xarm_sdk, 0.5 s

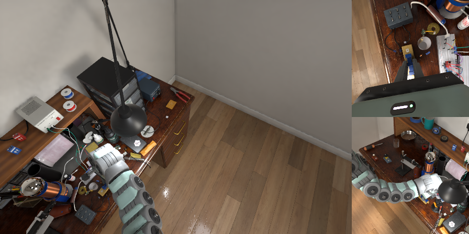R 320 415 39, -30 8 -95, 26 96 -1, 18. Base. Camera 284 20 979, 49 15 -86, 29 -96 0
arm.set_servo_cartesian([320.0, 414.6, 38.6, -179.5, -18.3, 164.7])
arm.set_gripper_position(140)
base.move(0.0, 0.0, 0.0)

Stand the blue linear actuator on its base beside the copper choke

arm.set_servo_cartesian([318.8, 416.1, 29.1, -179.9, -17.9, 164.8])
arm.set_gripper_position(241)
base.move(0.1, 0.0, 0.0)
